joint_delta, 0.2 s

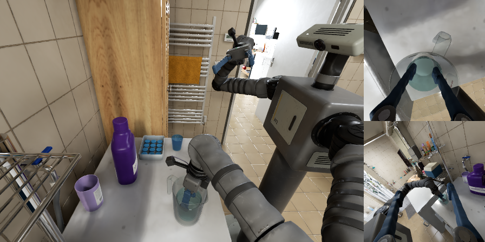R joints 68 44 -14 142 -108 81 27, 343 -54 499, 35 91 -21, 84 -41 -37, 124. L joints 74 57 -77 120 -136 107 5, 473 238 83, 12 -5 -99, -40 -92 0, 46. Camera 499 613 627, 3 -86 -50, -100 -6 5

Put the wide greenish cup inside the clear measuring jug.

L487500497499493486506505
